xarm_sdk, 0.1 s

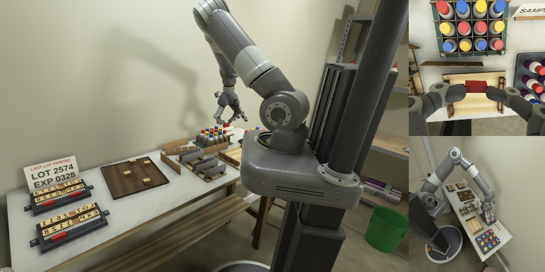R 253 -494 162, -4 -5 -100, -70 -71 6, 28, tips 0 -28 158, 30 114 165, 0 23 160, -30 117 164. Base. Camera 186 667 571, 15 -91 -39, -98 -18 6
arm.set_servo_cartesian([252.6, -493.8, 161.7, 176.5, -0.5, -44.3])
arm.set_gripper_position(157)
arm.move_thumb(0.0, -28.0, 157.7)
arm.move_index(30.3, 114.4, 164.7)
arm.move_middle(0.0, 23.4, 160.0)
arm.move_ring(-30.3, 116.7, 164.0)
base.move(0.0, 0.0, 0.0)

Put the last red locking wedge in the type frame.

arm.set_servo_cartesian([279.4, -442.2, 161.6, 176.7, 0.0, -44.2])
arm.set_gripper_position(136)
arm.move_thumb(0.0, -26.7, 157.2)
arm.move_index(30.3, 114.5, 164.6)
arm.move_middle(0.0, 20.8, 159.0)
arm.move_ring(-30.3, 119.2, 162.4)
base.move(-0.2, 0.0, 0.0)
